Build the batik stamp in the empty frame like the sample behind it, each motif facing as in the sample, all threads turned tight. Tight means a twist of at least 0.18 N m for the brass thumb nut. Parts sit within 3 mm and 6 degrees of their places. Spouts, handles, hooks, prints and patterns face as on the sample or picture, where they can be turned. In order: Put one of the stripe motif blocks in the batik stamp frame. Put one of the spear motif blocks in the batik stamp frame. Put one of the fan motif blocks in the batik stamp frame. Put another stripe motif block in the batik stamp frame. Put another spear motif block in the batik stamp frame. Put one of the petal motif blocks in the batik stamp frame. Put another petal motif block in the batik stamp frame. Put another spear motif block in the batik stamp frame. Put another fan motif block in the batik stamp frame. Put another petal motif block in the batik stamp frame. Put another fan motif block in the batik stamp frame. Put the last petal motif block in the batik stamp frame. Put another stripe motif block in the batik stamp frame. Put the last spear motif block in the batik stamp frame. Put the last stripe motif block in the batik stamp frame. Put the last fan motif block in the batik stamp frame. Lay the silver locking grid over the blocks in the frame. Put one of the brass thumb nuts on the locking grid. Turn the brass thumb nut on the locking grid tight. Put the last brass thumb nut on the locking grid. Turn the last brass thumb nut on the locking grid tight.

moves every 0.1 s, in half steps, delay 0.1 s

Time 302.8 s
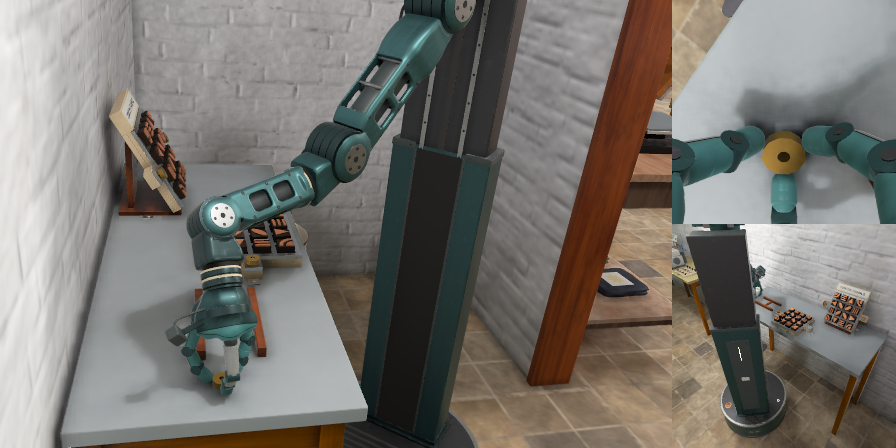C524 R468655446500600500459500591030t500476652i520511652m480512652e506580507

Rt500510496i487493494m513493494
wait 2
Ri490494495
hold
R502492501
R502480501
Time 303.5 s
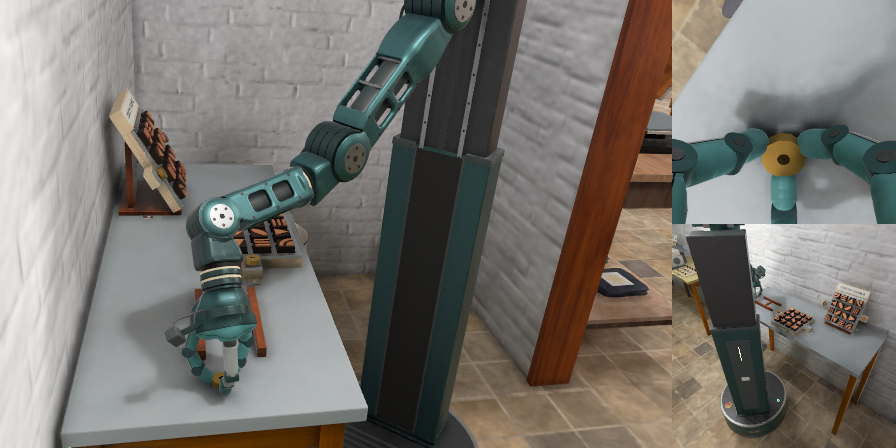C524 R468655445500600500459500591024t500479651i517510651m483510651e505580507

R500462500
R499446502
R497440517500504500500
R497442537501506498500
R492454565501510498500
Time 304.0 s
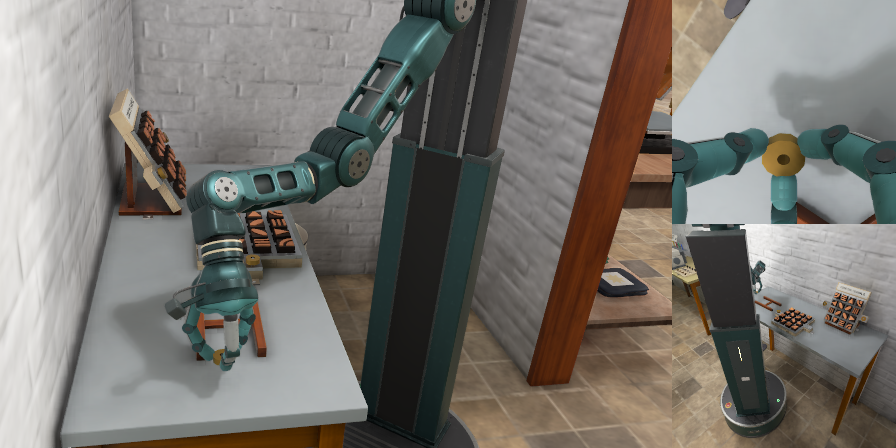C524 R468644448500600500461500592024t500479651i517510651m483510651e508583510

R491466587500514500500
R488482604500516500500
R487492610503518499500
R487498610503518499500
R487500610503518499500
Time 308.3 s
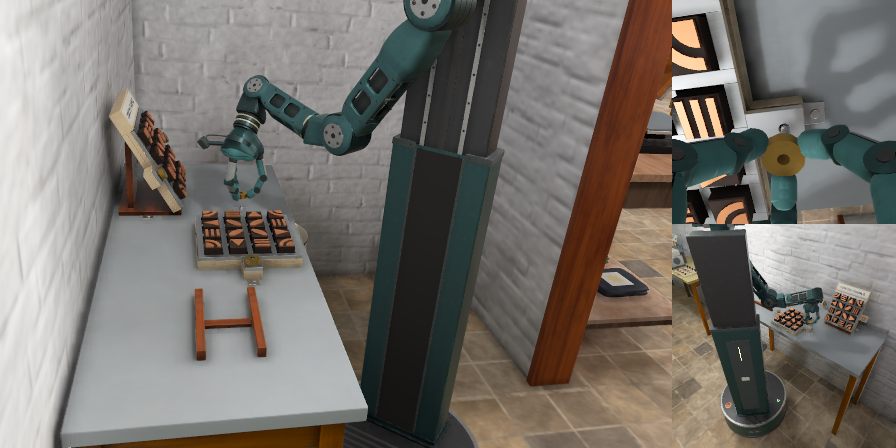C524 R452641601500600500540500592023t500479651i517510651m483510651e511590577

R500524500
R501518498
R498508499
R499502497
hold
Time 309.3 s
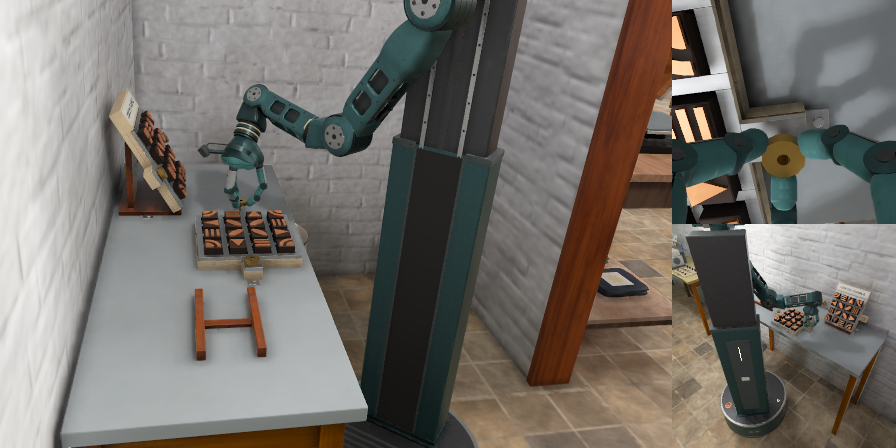C524 R452645601500600500540500592023t500479651i517510651m483510651e511591577

R497502498
R499502497
hold
hold
hold
R500502500
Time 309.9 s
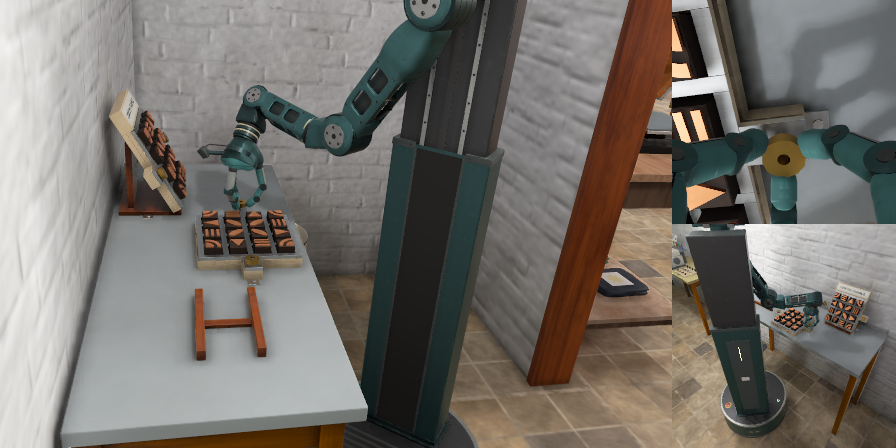C524 R452646601500600500540500592023t500479651i517510651m483510651e511591577

R500506500500506500500
R501506498500540500500
R499504497500578500500
R499502497500600500500
R499502497500606500500
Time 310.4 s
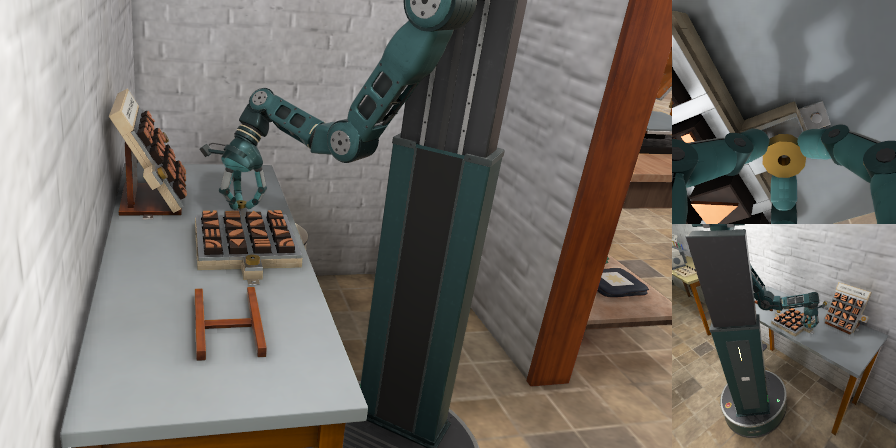C524 R452647601500600500569500572023t500479651i517510651m483510651e515593574

R499502497500608500500
R499502497500606500500
R501502498500606500500
R499502497502600501500
R499502497502566501500i490493495m510495496
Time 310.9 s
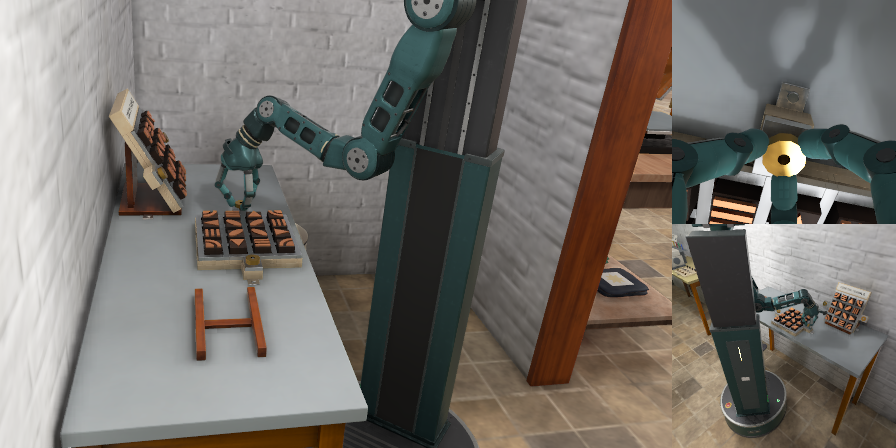C524 R452647601501600499599499488023t500479651i517510651m483510651e524598565

hold
R499502497500506500500
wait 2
R499500497t500505498i492495496m507497497
R499498497t500502499i497498499m502499499
R501496498t500499500i501500500m499500500
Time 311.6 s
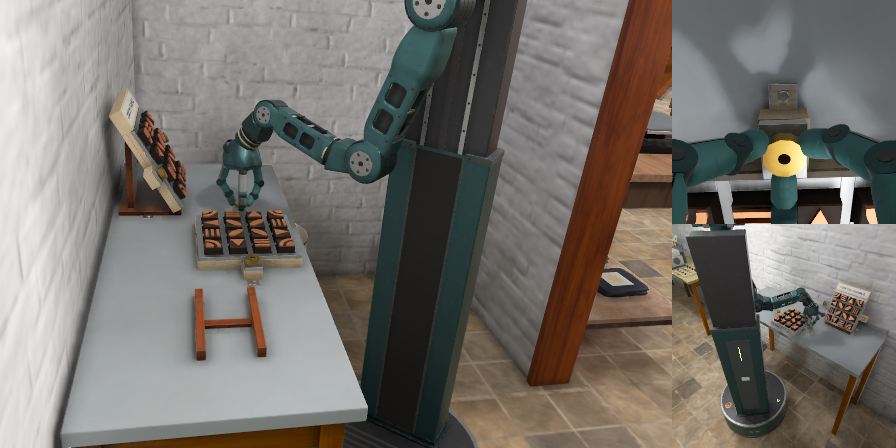C524 R452647601500600500595500468023t500479651i517510651m483510651e525599562

R501496498500492500500t500499500m499501500
R501496498500456500500t500498500i501501500m498501500
R500498500498418499500t500498500i502501500m498501500
R499498502500396500500t500494500i505503500m494503500
R498498503499390502500t500492501i509505500m492505501
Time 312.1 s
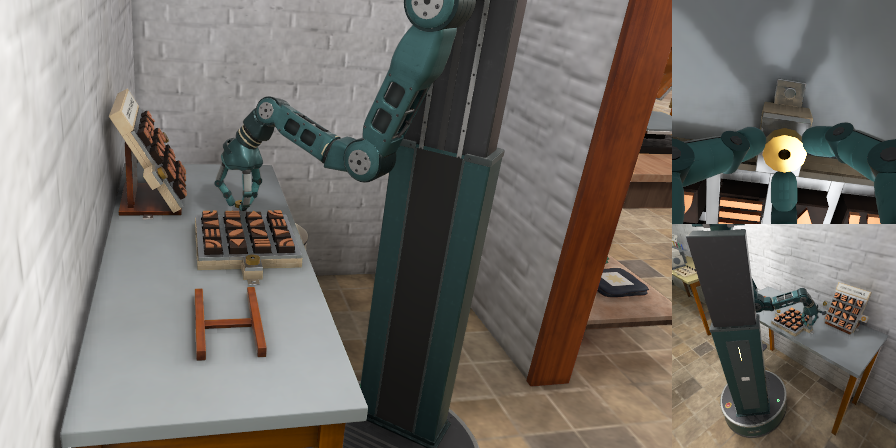C524 R452646600501600500600499497029t500477651i520512652m481511651e524599564

R499500502499388502500
R499500502500388500500i504503501m495503501
R499500502500388500500t500498500i501501500
R499498502500396500500
R504500514498432499500
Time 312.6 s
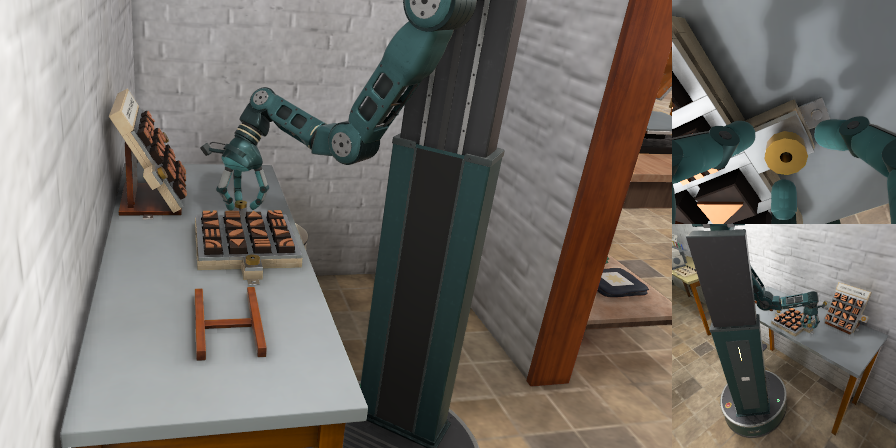C524 R452646601500600501558499581047t500469652i528516653m473516652e514593574

R505504526
R493504535
R478502538500500500500
R484500544
R503500546
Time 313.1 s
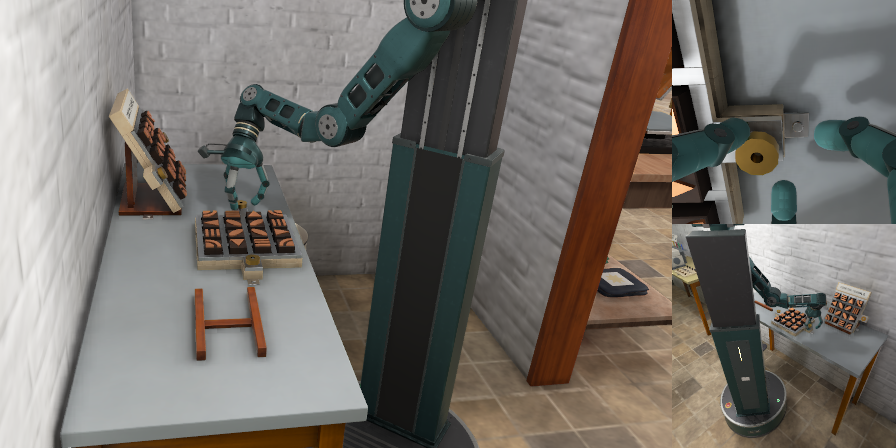C524 R451647607500600500531500595049t500464653i528516652m473516653e507586582

R528500535t500505499
R547500518t500506499
R557502489t500506499
R552502466
R524502454
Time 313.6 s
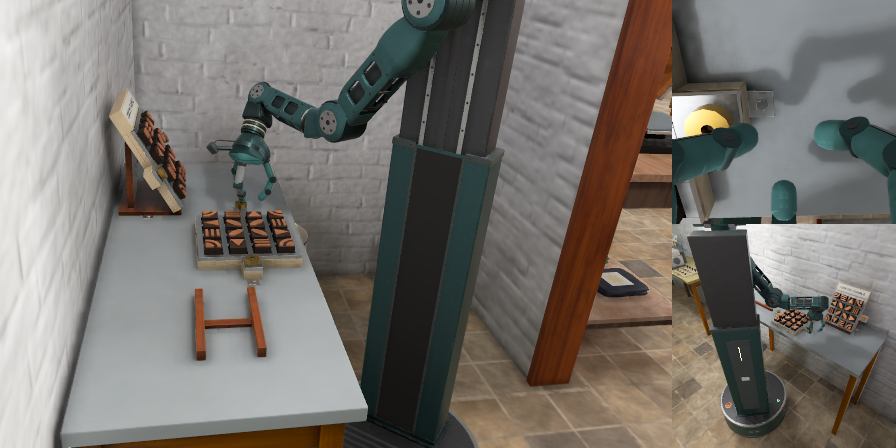C524 R456646613500600500532500595044t500472651i528516652m473516653e510587584

R495502453t500496501
R468502467t500497501
R452502486t500496501
R449500512t500496501
R458500533
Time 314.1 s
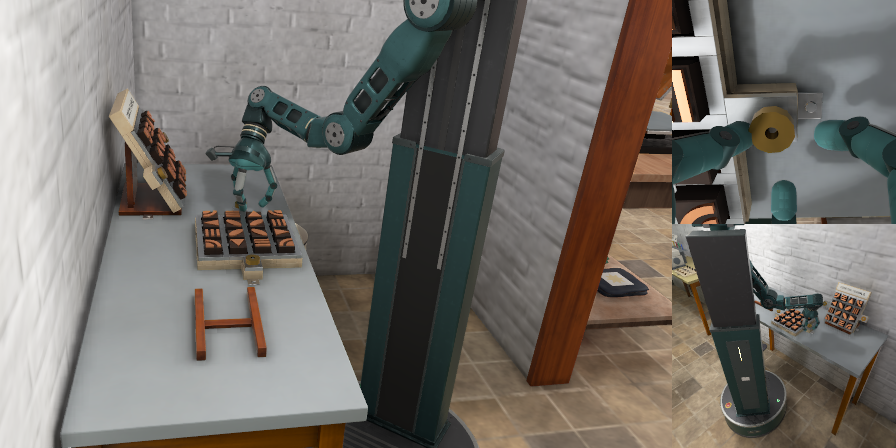C524 R455647604501600500531500595047t500468653i528516652m473516653e511590579

R481500544
R505500547t500503499
R531500534t500504499
R548498517
R555500488t500505499
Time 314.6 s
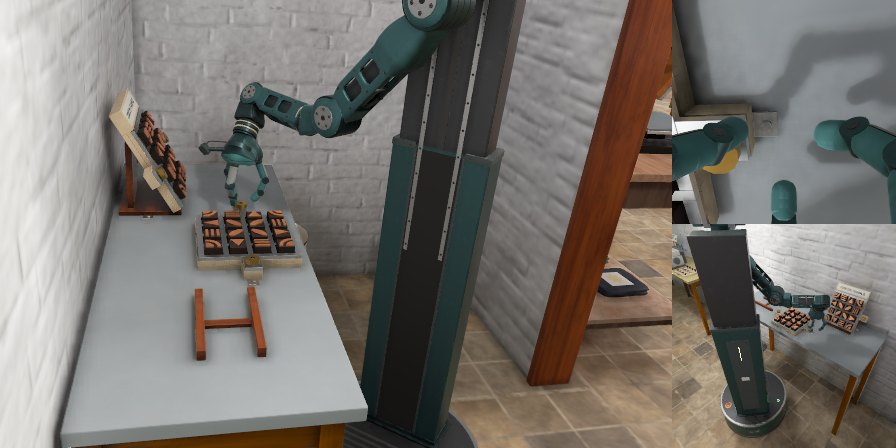C524 R451647613500600500532500595050t500464653i528516652m473516653e506584586

R551502465
R531502451
R512504447t500496501
R500502465
Rt500498500
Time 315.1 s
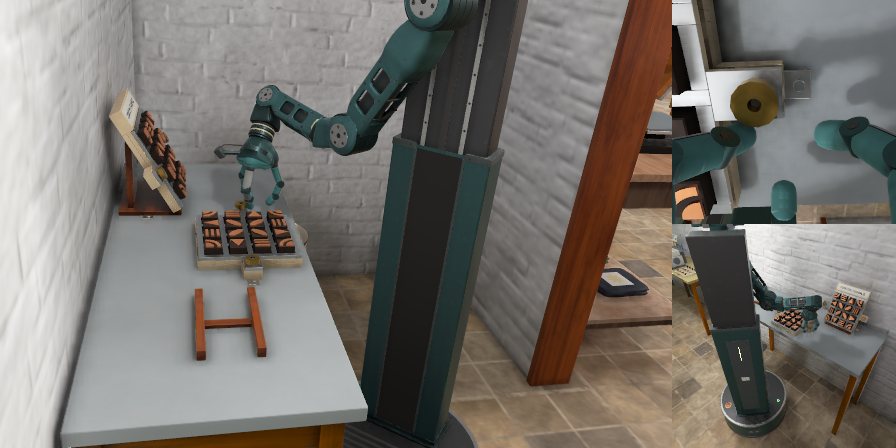C524 R460647606500600500532500595046t500469652i528516652m473516653e515591578

hold
hold
hold
R480498491t500502500i498499500m503499500
R460498481t500504500i496498500m504498500
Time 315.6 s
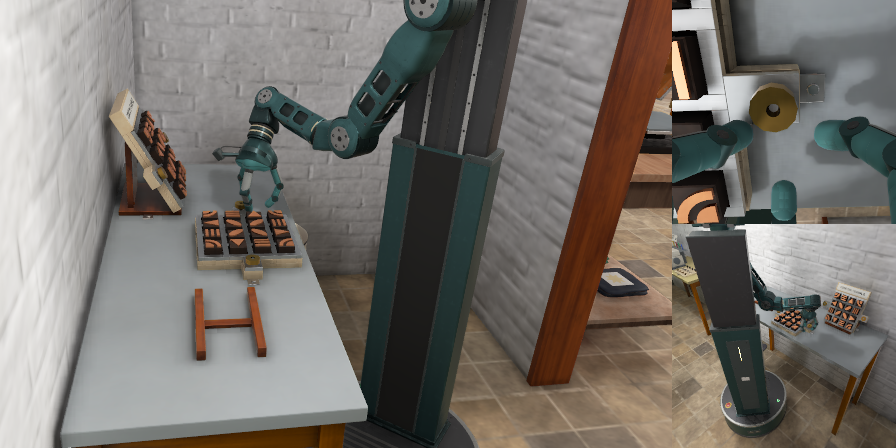C524 R460647605500600500531500595048t500467652i528516652m473516653e515592577

R456496481t500504500
R467498485t500503499i496498499m504497498
R482498492499492502500t500511497i487492495m514492494
R495498497499482502500t500502500i497498499m503498499
Rt500507498i491495497m509495497
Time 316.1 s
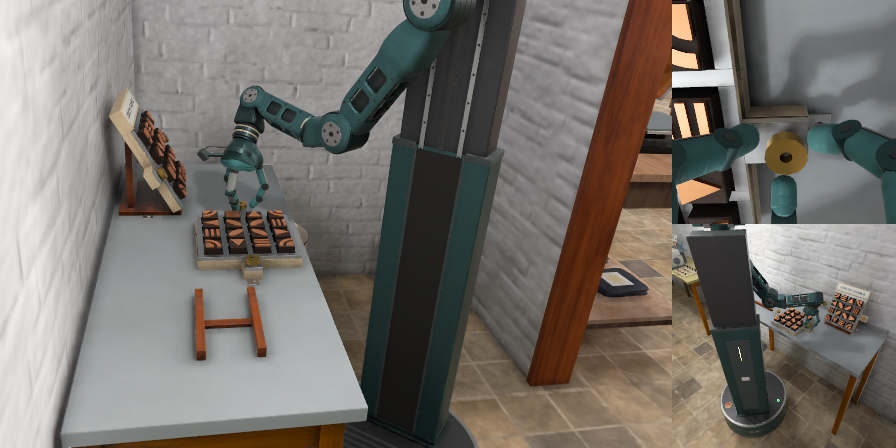C524 R452646601500600500530500595033t500474651i522512651m480512651e510589578

R500500500500494500500t500495502i506503503m493504503
Ri506504503m492504503
Ri507504503m491505503
Rt500501501i499500501m501500501
Rt500505500i495497500m505497500
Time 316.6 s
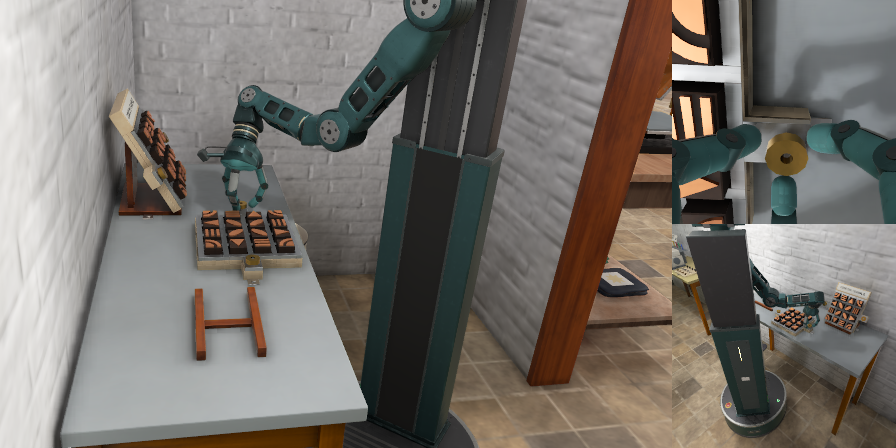C524 R452646601500600500523500597039t500473652i524514653m475514653e509589578

hold
Rt500505500i494497499m506497499
Rt500505500i494497499m505497499
Rt500505500m505497499
Rt500501499i498499499m501499499
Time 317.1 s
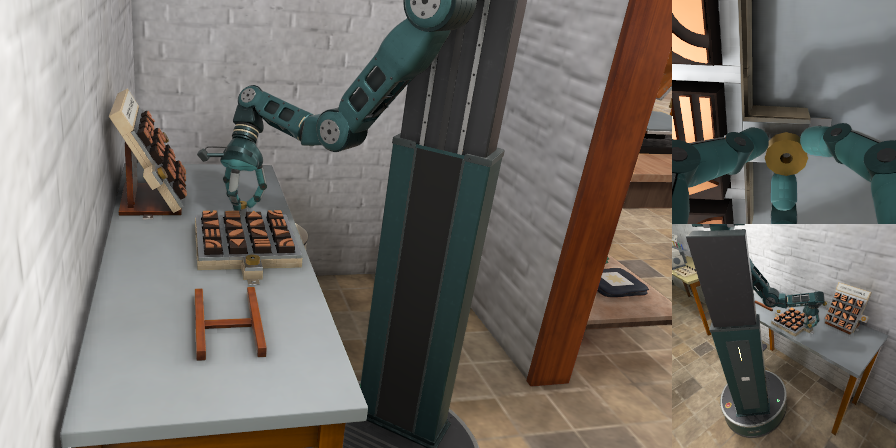C524 R452646601500600500523500597026t500479653i519511653m481511653e509589578

Rt500505498i493496497m507496497
R500500500t500509495i487492493m512493493
Rt500512495i483490491m516491492
Rt500511495i484491491
hold
R500498500500506500500
R500498500500536500500
R500500500500570500500
R500500500502590501500
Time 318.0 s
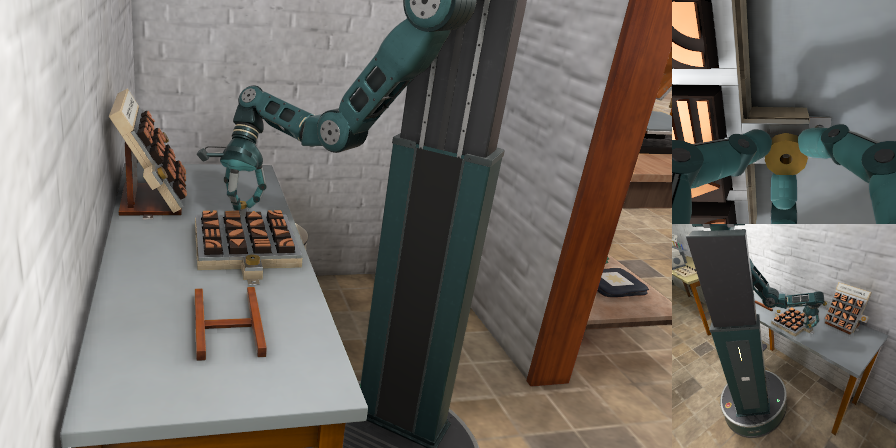C524 R452646601500600500532500595023t500481652i517510652m482510652e510590577

R503498499502594501500
R503498499500594500500
R503500499500594500500
R503500499500594500500
R503498499500594500500
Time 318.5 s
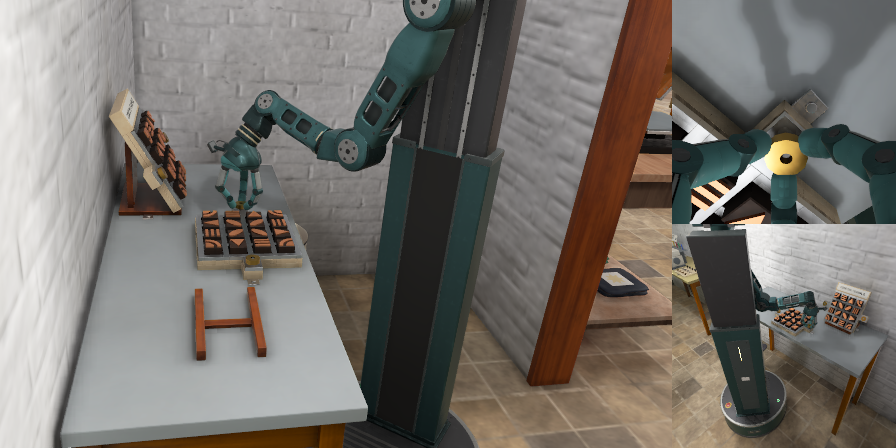C524 R452647601500600500591500541023t500481652i517510652m483510652e520596569

R504498498500592500500
R502498497501586498500
R502498497503556499500
R502498497502524501500
hold
